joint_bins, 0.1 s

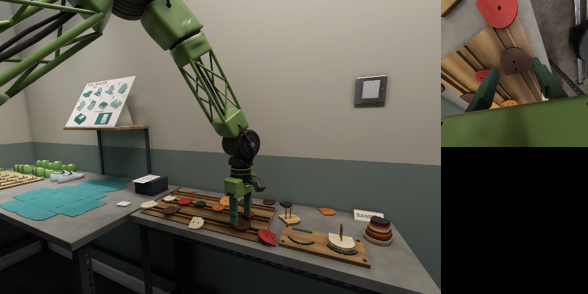R joints 2 43 105 0 33 73, 849 -24 41, 0 0 -100, -96 -27 1, 65. Torso joints 592. Base. Camera 461 -479 357, 56 81 -14, 82 -57 -2

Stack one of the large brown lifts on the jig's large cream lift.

128 129 128 128 126 128 158 128 128 128 128
